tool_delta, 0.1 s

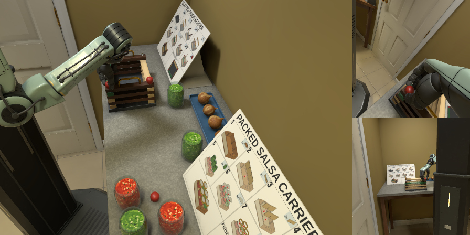R -250 574 809, 0 100 0, -52 0 85, 18, tips 17 35 148, 30 72 150, 8 73 149, -13 49 72. Base. Camera 711, 1 68 73, 100 -2 0

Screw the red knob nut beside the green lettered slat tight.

R500500500500500542485t505528490i498487495m500487494r500501497 B500500500
